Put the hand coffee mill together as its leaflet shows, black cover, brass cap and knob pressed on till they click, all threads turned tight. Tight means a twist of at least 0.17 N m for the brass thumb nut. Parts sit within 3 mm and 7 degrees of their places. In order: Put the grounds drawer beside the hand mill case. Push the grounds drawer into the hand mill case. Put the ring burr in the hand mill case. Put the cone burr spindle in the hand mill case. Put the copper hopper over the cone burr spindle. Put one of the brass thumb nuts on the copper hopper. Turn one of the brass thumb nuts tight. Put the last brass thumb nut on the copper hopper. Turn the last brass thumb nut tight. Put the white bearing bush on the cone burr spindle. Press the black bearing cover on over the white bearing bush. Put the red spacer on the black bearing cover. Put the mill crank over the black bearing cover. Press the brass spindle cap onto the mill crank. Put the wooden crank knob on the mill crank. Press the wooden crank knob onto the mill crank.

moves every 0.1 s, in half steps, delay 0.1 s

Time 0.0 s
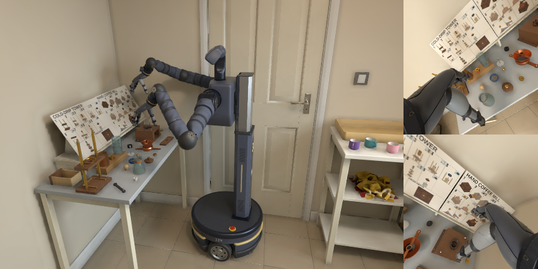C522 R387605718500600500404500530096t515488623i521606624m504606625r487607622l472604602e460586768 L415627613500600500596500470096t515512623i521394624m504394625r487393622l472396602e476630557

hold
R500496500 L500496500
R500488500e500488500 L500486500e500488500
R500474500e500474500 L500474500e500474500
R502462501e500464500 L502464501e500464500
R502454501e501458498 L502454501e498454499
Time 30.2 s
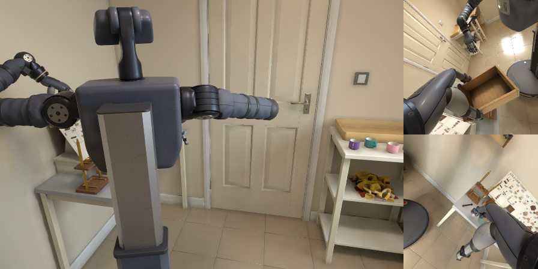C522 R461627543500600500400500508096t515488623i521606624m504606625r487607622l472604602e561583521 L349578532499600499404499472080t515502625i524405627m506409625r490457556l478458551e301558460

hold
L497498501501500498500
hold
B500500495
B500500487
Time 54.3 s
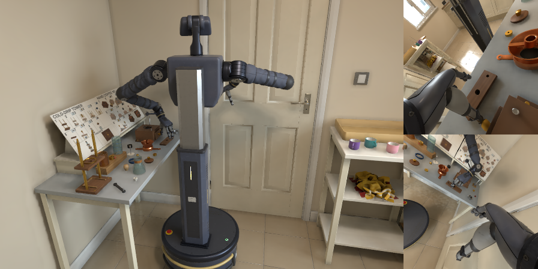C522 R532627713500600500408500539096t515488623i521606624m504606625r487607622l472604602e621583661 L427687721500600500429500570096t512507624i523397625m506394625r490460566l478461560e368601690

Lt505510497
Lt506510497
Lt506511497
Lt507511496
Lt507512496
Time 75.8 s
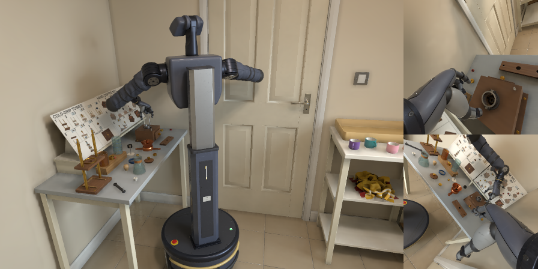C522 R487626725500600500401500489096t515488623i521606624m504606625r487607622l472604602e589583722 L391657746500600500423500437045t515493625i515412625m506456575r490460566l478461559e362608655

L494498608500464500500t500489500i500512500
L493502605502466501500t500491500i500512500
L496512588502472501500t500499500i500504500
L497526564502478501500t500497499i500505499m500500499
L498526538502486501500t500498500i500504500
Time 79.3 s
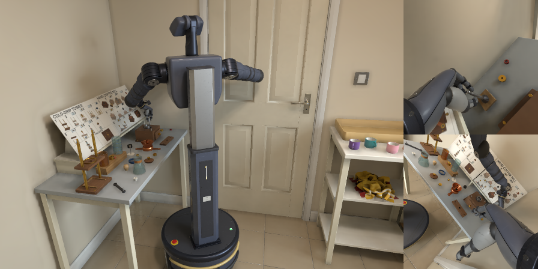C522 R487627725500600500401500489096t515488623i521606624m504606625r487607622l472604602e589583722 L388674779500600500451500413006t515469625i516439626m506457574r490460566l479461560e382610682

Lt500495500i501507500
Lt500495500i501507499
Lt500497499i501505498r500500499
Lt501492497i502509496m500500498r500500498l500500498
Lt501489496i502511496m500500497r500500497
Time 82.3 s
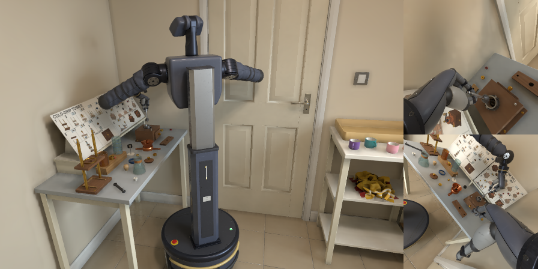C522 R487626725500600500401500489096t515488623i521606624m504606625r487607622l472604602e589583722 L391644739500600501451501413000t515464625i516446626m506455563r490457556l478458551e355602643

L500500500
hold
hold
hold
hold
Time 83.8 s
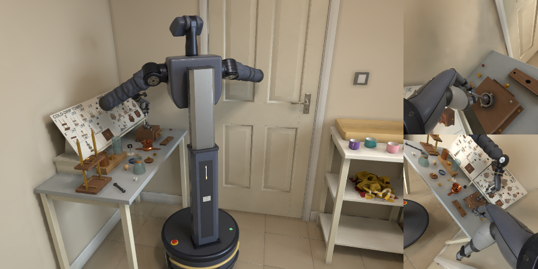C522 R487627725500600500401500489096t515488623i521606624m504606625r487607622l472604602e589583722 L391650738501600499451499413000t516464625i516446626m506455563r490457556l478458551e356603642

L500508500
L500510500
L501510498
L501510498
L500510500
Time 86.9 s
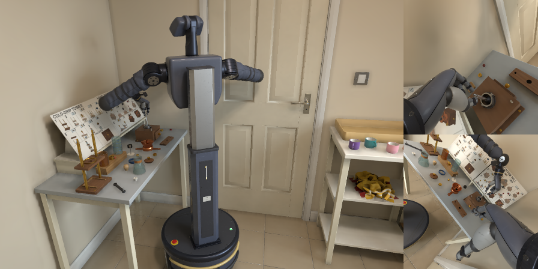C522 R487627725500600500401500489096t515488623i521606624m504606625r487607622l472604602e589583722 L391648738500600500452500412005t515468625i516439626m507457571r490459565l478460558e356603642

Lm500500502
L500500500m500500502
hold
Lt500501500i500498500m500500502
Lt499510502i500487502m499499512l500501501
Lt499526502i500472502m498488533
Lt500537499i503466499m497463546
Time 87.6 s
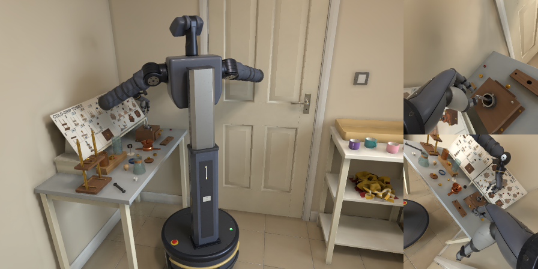C522 R487627725500600500401500489096t515488623i521606624m504606625r487607622l472604602e589583722 L391646738500600500452500412006t515468625i516438626m507457575r490459566l479460559e355602642

Lt501534496i507470496m500446536
Lm502457517
Li505491498m502473502
Lm501486500
hold
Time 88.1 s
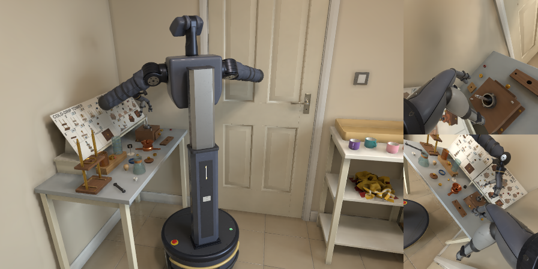C522 R487627725500600500401500489096t515488623i521606624m504606625r487607622l472604602e589583722 L391646738500600500452500412096t515511623i522396624m506404626r490459566l479461560e355602642

hold
hold
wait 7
L528506490500512500500t500490502i500505502m500505500
L557512478500524500500t500483502i500512502m500512500
L572516471500532500500t500484501i500511501
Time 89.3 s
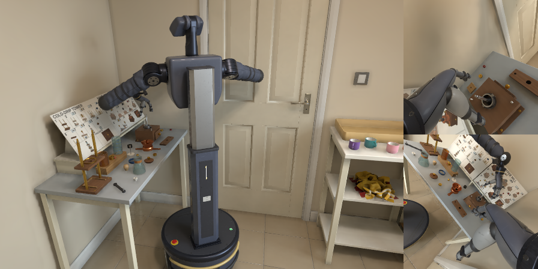C522 R487627725500600500401500489096t515488623i521606624m504606625r487607622l472604602e589583722 L393647737500600500449500414096t515510623i524395624m506395626r490459566l479461560e356603642

L575516466500536500500t500489500i500510500m500511500
L570520458500536500500t500490499i500509499m500511499
L561522451501536498500t500486500i500510500m500511500
L547524441499536497500t500493500i500510500m500512500
L535528435498536499500t500496500i500512500m500512500
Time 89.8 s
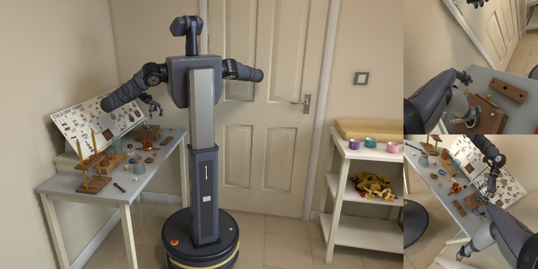C522 R487627725500600500401500489096t515488623i521606624m504606625r487607622l472604602e589583722 L412652727500600500424500435059t515488624i524414625m506414625r490459566l479461560e358606642

L521530427500536500500t500498500i500506500m500505500
L509530423500536500500i500505500m500504500
L496530423500536500500t500497500
L484528428498536499500i500503500m500503500l500499499
L468524433498536499500i500501500m500501500l500499500
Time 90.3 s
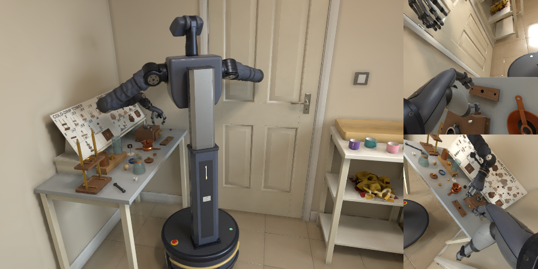C522 R487627725500600500401500489096t515488623i521606624m504606625r487607622l472604602e589583722 L417660707500600501406500465042t515482624i524425626m506425625r490459566l479461560e355603633

L454522437500536500500
L441522441500536500500
L438524446498534499500
L449532459498528499500
L465538472500520500500
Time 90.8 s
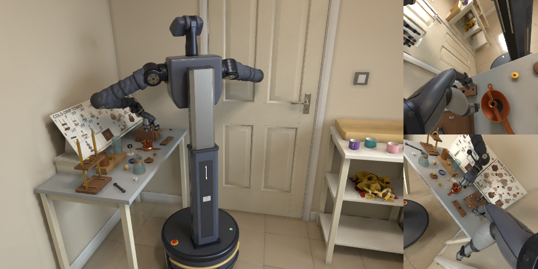C522 R487626725500600500401500489096t515488623i521606624m504606625r487607622l472604602e589583722 L404666690500600500400500497040t515481624i524426626m506426625r490459566l479460560e351595624

L481524485
L494508494
L500500500499500502500
hold
hold
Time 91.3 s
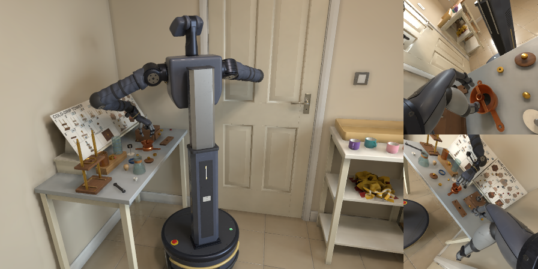C522 R487627725500600500401500489096t515488623i521606624m504606625r487607622l472604602e589583722 L399672687500600500400500506040t515481624i524426626m506426625r490459566l479460560e351595623

hold
hold
L501520498
L499538497500502500500
L499542497
L499536502
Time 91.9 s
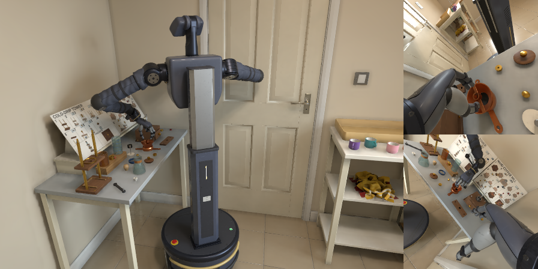C522 R487626725500600500401500489096t515488623i521606624m504606625r487607622l472604602e589583722 L399677686500600500400500507040t515481624i524426626m506426625r490459566l479460560e352597623

L500522500
hold
hold
Lt500496500i500505500m500504500
L498504499t500495500m500505500
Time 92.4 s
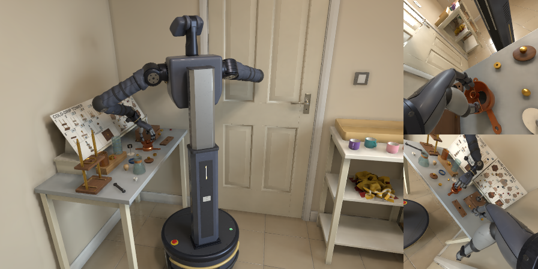C522 R487627725500600500401500489096t515488623i521606624m504606625r487607622l472604602e589583722 L399680686500600500400500507040t515481624i523426626m506426625r490459566l479460560e354599624

Li500506500m500505500
Lt500495500i500506500m500505500
Lt500495500i500506500m500505500
Lt500495500i500507500m500505500
Lt500495500i500507500m500505500
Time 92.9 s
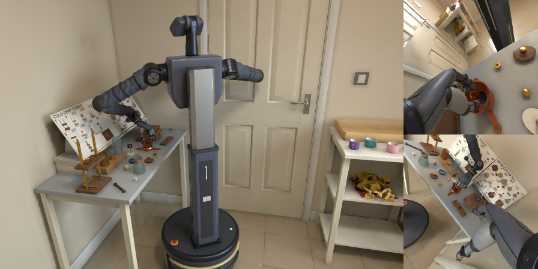C522 R487627725500600500401500489096t515488623i521606624m504606625r487607622l472604602e589583722 L399680686500600500400500507027t515476625i524433626m506434625r490459566l479460560e354599624

Lt500495500i500508499m500505500
Lt500495500i500508499m500505500
Lt500495500i500508499m500505500
Lt500495500i500501500m500505500
Lt500499499
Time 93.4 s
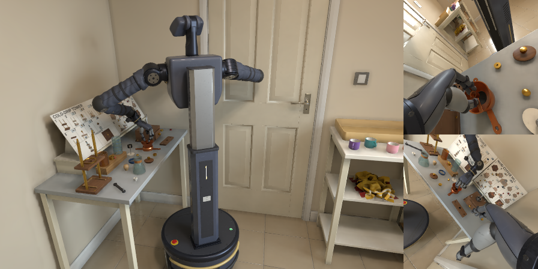C522 R487626725500600500401500489096t515488623i521606624m504606625r487607622l472604602e589583722 L399680686500600500400500507015t515471625i524440626m506442626r490459566l479460560e354599624

Lt500490497i499506498m500503498r500500499l500500499
Lt501482495i498511497m500507496r500500497l500500497
Lt502476492i497514495m500509494l501500497
Lm500509495r500500497
L498504499r500500497l501499498
L498494499l500500498
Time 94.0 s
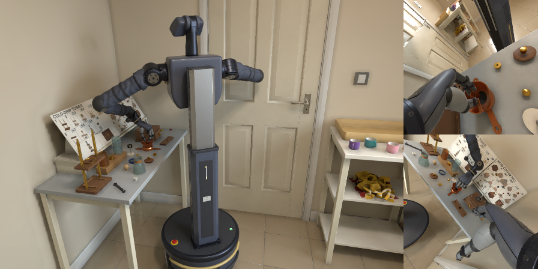C522 R487627725500600500401500489096t515488623i521606624m504606625r487607622l472604602e589583722 L399680687501600500400501507012t515469624i524441626m507443625r490460562l479460557e354600624

L498482499r500500497l500500498
L498470499t503481494i498512496m499508497r500500497l500500498
L500466500t503478493i498513496m499509496l500499498
L502476501t503481494i498512496m499508497r500499497l500499498
Lt503479493i497513495m499509496l500499498
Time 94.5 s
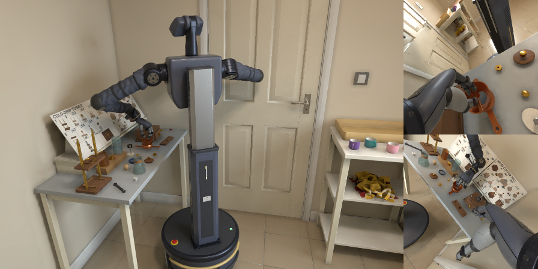C522 R487626725500600500401500489096t515488623i521606624m504606625r487607622l472604602e589583722 L399675686500600500400500507012t515469624i525441626m506443625r490460558l479459553e352597623

Lt503478492m499510495
Lr499499499l500499499
L500494500500498500500
L501472503500490500500i496514495r499498499
L499448506500478500500
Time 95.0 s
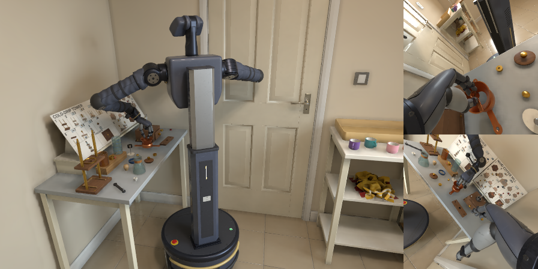C522 R487627725500600500401500489096t515488623i521606624m504606625r487607622l472604602e589583722 L399673687500600500400500505011t515468624i525441626m505444625r490458556l478458551e352596623

L499438511500470500500
L498438512500466500500
L498440512499462497500
L498442512499462497500
L498442512500464500500
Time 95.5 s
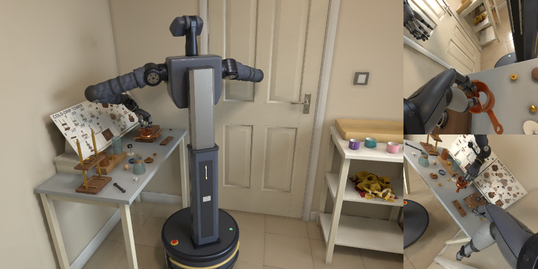C522 R487627725500600500401500489096t515488623i521606624m504606625r487607622l472604602e589583722 L399657690501600500403501475011t516468624i525441626m505444625r490457556l478458551e348584618

L498440512500464500500
L500440513500462500500
L500442513501462498500
L497442514501462498500
L497442514500462500500
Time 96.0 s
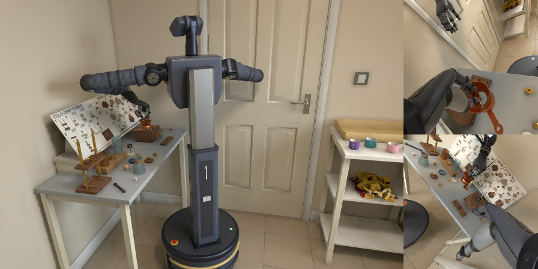C522 R487627725500600500401500489096t515488623i521606624m504606625r487607622l472604602e589583722 L398641693501600500418501443011t516468624i525441626m505444625r490457556l478458551e346569614

L500444513500464500500
L499444515501464498500
L498446517499462497500i496516494m500508496
L497450519498462499500
L496458525500462500500
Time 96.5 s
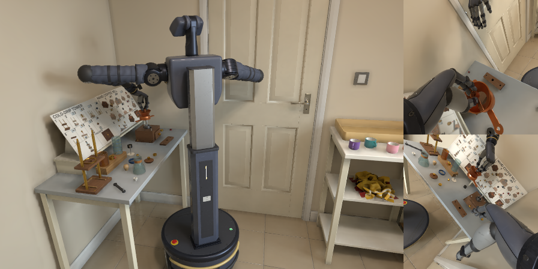C522 R487627725500600500401500489096t515488623i521606624m504606625r487607622l472604602e589583722 L397626698502600500443501418011t516468624i524441626m505444625r490457556l478458551e347556611

L496462529501462498500
L495468534501462498500
L494472537500462500500
L492480544500462500500
L492486548500462500500e497586548
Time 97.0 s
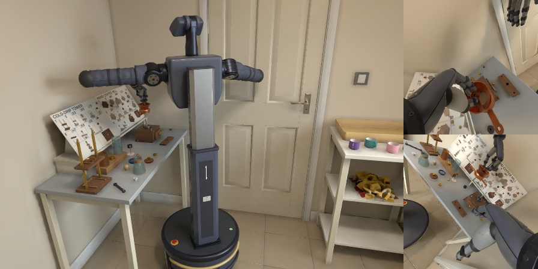C522 R487626725500600500401500489096t515488623i521606624m504606625r487607622l472604602e589583722 L396618707502600501475502403011t516468624i524441626m505444625r490457556l478458551e346563613

L492494553500462500500
L493498555502464501500
L493504555500464500500
L493508555500462500500
L494514554502462501500
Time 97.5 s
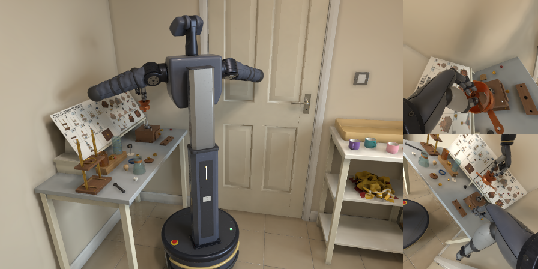C522 R487627725500600500401500489096t515488623i521606624m504606625r487607622l472604602e589583722 L393617721503600502510502401011t516468624i524441626m505444625r490457556l478458551e348586630

L493518551502464501500t502479493i497516493
L493524551500464500500
L493532546500464500500
L496540537500470500500
L497542526501478503500
